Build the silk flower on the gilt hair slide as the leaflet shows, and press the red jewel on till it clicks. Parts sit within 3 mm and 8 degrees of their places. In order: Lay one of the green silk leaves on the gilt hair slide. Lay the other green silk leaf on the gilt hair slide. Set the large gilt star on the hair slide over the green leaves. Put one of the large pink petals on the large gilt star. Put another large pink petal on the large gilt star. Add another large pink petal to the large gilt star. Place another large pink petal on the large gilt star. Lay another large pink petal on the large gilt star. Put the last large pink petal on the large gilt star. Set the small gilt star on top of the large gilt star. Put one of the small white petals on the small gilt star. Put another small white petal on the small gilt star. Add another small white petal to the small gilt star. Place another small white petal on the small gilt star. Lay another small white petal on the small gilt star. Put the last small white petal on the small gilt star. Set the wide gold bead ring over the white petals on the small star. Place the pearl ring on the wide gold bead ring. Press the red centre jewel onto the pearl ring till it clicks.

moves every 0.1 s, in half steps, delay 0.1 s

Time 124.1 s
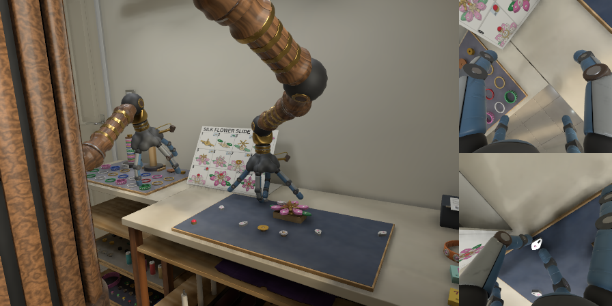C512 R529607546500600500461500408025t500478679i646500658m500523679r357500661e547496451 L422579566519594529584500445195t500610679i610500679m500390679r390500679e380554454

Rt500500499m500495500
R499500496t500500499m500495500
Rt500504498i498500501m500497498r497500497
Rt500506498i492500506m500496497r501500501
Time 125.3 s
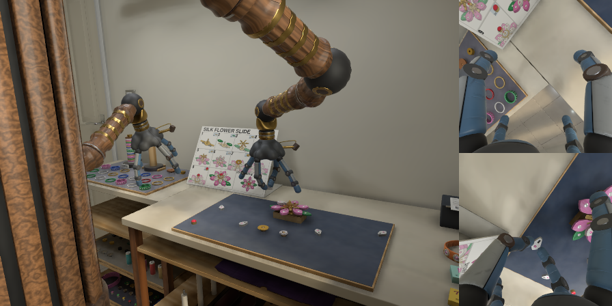C512 R535591535501600501420501440015t500483678i632500668m500517678r366500668e562493435 L422579566519594529584500445195t500610679i610500679m500390679r390500679e380554455

R543496423498584501500t500503499i498500501m500496498r500500499e528528424
R541502424498582501500i498500501m500495497r505500503e520532424
R538504429498576501500t500504498i497500502e513532429
R529508445498560501500i497500502m500496498r505500504
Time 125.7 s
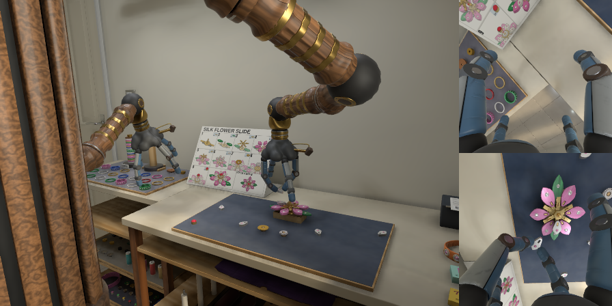C512 R545590519500600501400500500014t500483679i630500669m500517678r368500668e568500416 L422579566519594529584500445195t500610679i610500679m500390679r390500679e380554455

R518510463498540501500i497500502r504500503
R507508481498518501500
R501502496
R498498501497500499500t500503499m500497499
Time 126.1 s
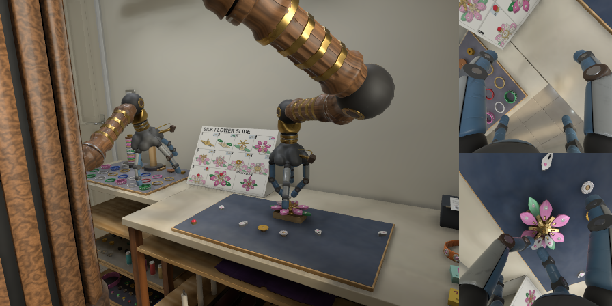C512 R549592512500600501403500525014t500483678i627500671m500517678r372500671e568503411 L422579566519594529584500445195t500610679i610500679m500390679r390500679e380554455

Ri502500499r499500499
R497498499i503500498r497500498
Ri503500498
Rr497500498
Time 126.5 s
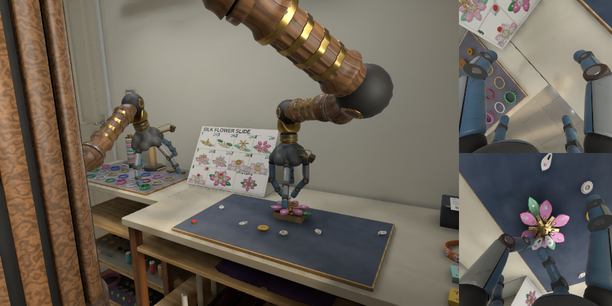C512 R549592513500600499403500525014t500484679i629500670m500518678r371500670e567503412 L422579566518594529584500445195t500610679i610500679m500390679r390500679e380554455

hold
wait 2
R499504498500502500500
R501508497
R499508498
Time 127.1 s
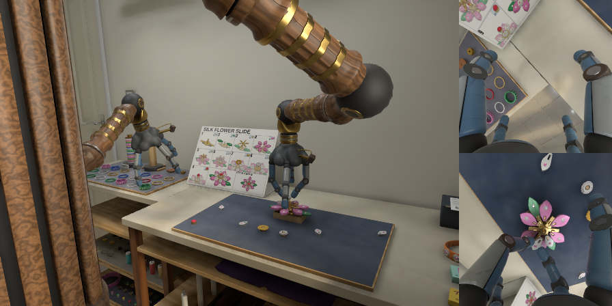C512 R549593512500600499403500526014t500484679i630500669m500518678r369500669e567503412 L422579566518594529584500445195t500610679i610500679m500390679r390500679e380554455

R499506498i501500499
R497504499
R497504499
R499504498
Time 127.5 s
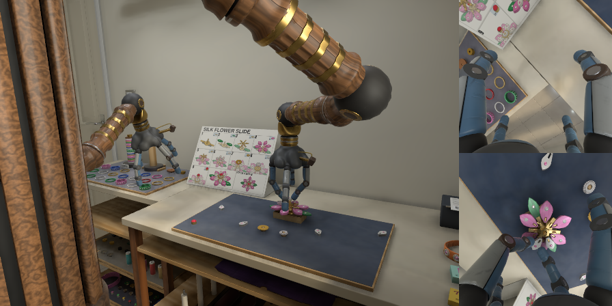C512 R549595513500600499403500526014t500484679i631500669m500518678r369500669e567504412 L422579566518594529584500445195t500610679i610500679m500390679r390500679e380554455

R499504498
R499504498
R497502499
R497500499502502499500
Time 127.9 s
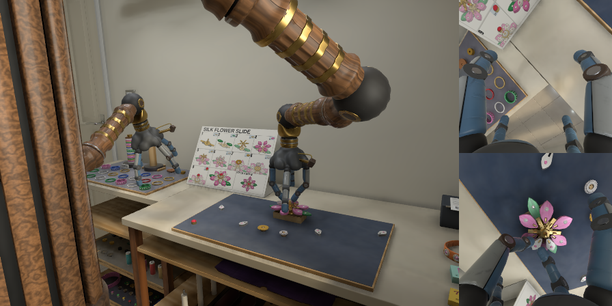C512 R549596512500600499403500526014t500484679i631500668m500518679r369500669e566505412 L422579566518594529584500445195t500610679i610500679m500390679r390500679e380554455

hold
R499498498500500500500
hold
Rm500497499
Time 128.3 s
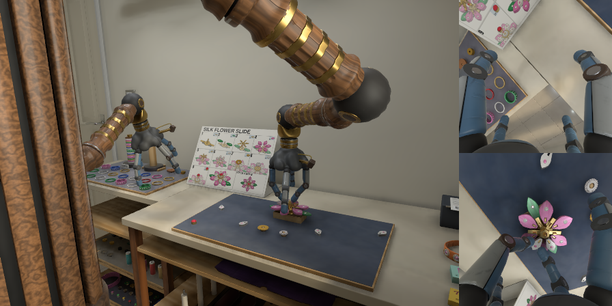C512 R549596512500600500404500527014t500484679i631500668m500518679r369500669e566505412 L422579566518594529584500445195t500610679i610500679m500390679r390500679e380554455

Rt500501500m500499500
Rt500499500m500501500
Rt500498500
Rt500498500m500502500
